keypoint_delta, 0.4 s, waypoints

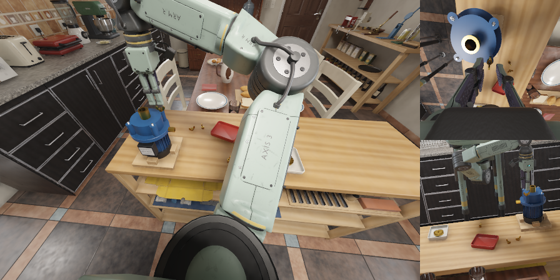R -176 241 423, 1 100 0, 0 0 100, 26. Base. Head 5 47. Camera 490, 0 73 68, 100 0 0

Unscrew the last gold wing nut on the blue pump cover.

R501534502495500498502501497 B500500500
